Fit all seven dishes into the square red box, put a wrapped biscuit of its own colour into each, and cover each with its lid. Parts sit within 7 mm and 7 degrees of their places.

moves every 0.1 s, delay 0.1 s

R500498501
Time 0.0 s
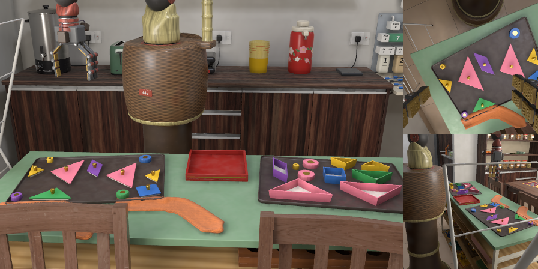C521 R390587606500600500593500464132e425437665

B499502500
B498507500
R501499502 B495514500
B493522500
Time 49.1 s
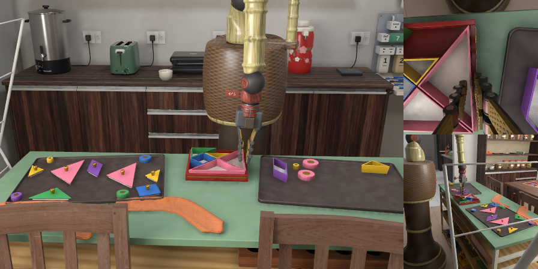C521 R539658599493600499600507496013e543487622

hold
R500488502
R501476501500500500509
R508466497500502498500
R516464494500503496500
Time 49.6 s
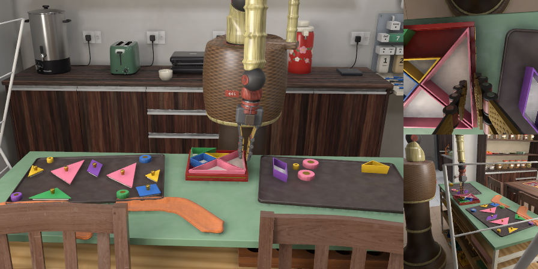C521 R539652599493600499600507496013e544479622

R524473489500504495500
R530485486500504495500
R534495486500504494500
R534499486500504494500
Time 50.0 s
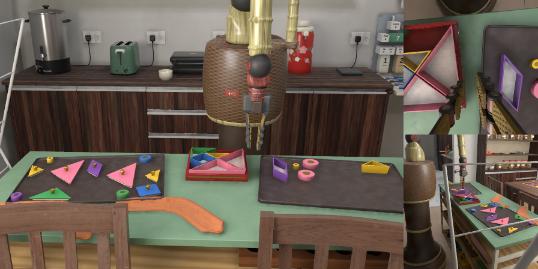C521 R550643594499600499599501490022e550472618

R531503486500504495500
R525507489500503496500
R517510492499502497500
R509511496
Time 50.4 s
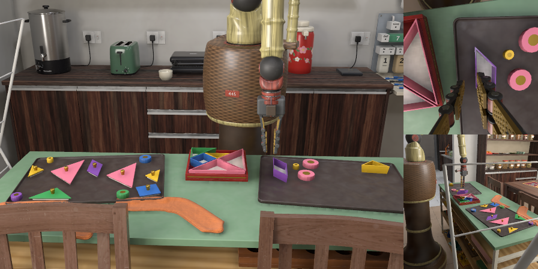C521 R562645588505600500599495485022e555476617

R503509499
R501503501500500499500
R500499502
hold
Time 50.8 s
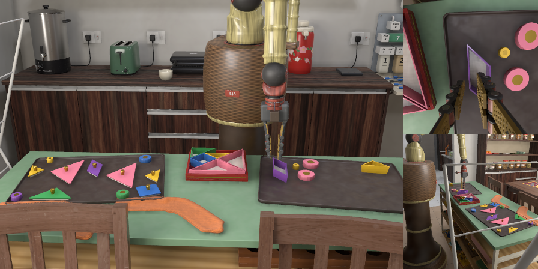C521 R564648587506600499599494484022e556478616

hold
R499507500
R498515500
R498519501500499499500
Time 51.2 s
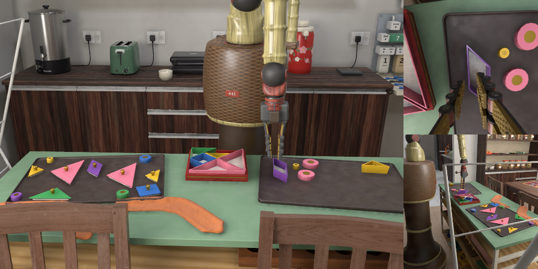C521 R564651587506600499599494485022e556482615

R499517501
R499514502
R499510502499500500478
R499505501
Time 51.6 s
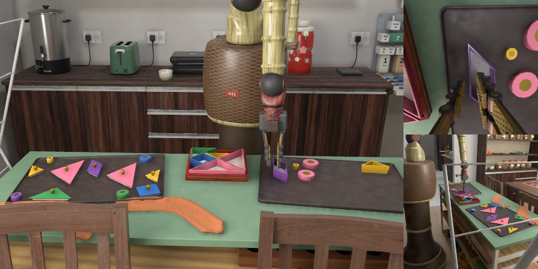C521 R563658587507600500599493485022e555488613

hold
hold
R500499501
hold
